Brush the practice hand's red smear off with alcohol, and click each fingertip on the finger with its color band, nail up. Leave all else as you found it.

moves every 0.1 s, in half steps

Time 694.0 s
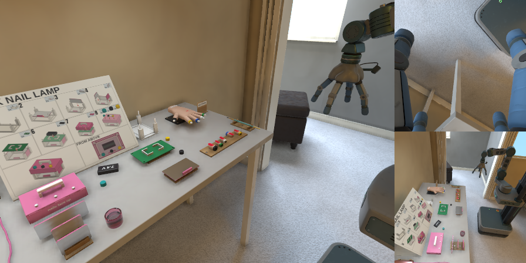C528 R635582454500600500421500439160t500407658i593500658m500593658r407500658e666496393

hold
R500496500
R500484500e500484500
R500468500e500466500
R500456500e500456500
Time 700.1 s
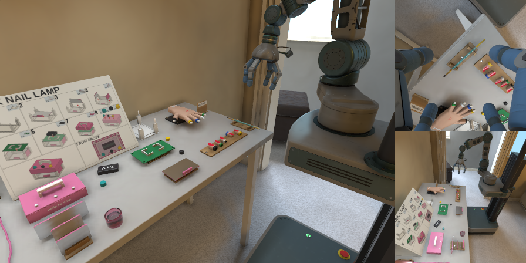C528 R564569488482598491426481436106t500440657i564500657m500564657r436500657e612469445

R468540486500542486500t500512500i488500500m500488500r512500500
R468538488500544486500t500512500i488500500m500488500r512500500
R468538488501544487500t500512500i488500500m500488500r512500500
R469540487501544487500t500512500i488500500m500488500r512500500
R468540486502544489500t500512500i488500500m500488500r512500500
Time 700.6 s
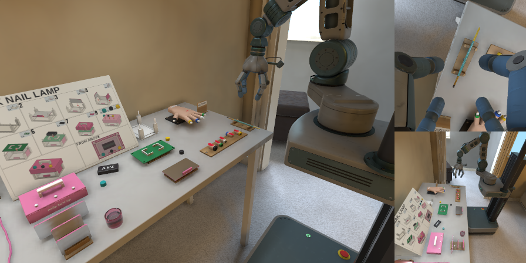C528 R555579485492600496405491470069t500458657i547500658m500547658r453500658e600469448

R469540487505542489500t500512500i488500500m500488500r512500500
R473542489505536489500t500511500i488500500m500488500r512500500
R479546490503530493500t500505500i488500500m500488500r512500500
R485550493502520496500t500501500i499500500m500499500r501500500
R492548496501512497500t500511496i485500494m500485494r515500494
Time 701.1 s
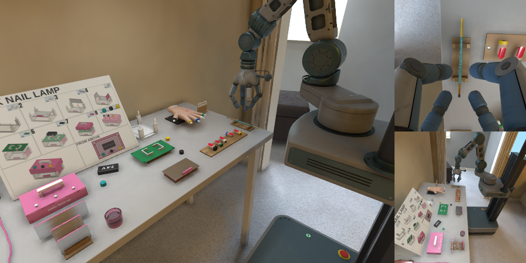C528 R549591482499600500400499500041t500471657i531500658m500531658r469500658e586471453

R496538498t500502500i495500500m500495500r505500500
R500528500t500510496i483500493m500483493r517500493
R503516501t500496502i502500502m500502502r498500502
hold
hold
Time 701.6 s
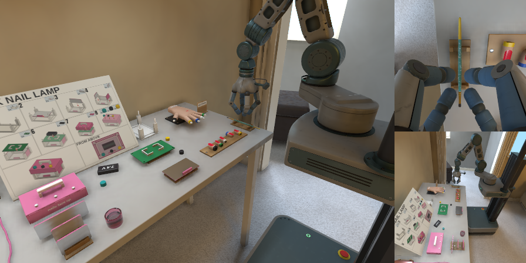C528 R549598482500600499400500502029t500476657i523500656m500523656r477500656e581474456

hold
R500510500
R500524500
R500536500
R500542500
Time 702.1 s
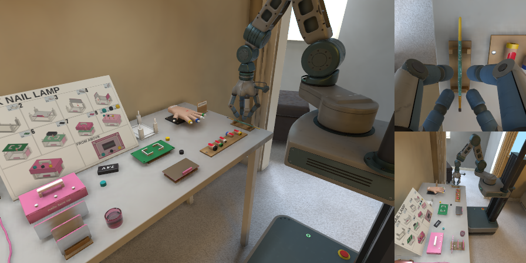C528 R549601482500600499400500502033t500474657i526500657m500526657r474500657e578475459

R499538498
R499530498
R500522500
R500516500
R500508500
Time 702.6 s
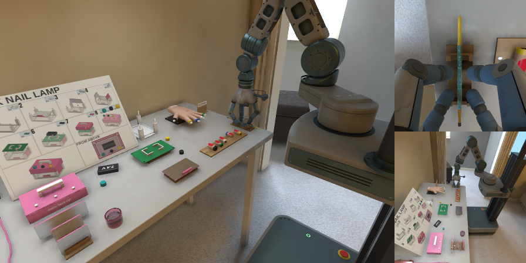C528 R549610482500600499400500502033t500474657i526500657m500526657r474500657e573479463

R500502500
hold
hold
R500500500t500505500i496500500m500496500r504500500
hold
Rt500505500i496500500m500496500r504500500
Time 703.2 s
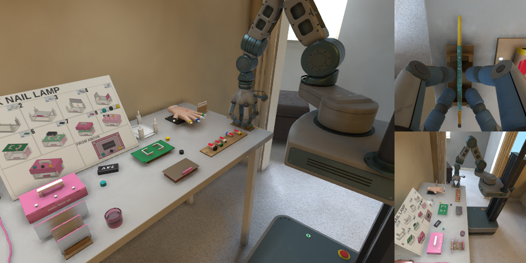C528 R549610482500600500400500502028t500477658i524500657m500524657r476500657e572480463

Rt500505500i496500500m500496500r504500500
Rt500505500i496500500m500496500r504500500
Rt500505500i496500500m500496500r504500500
Rt500505499i496500500m500496500r504500500
Rt500505499i496500500m500496500r504500500
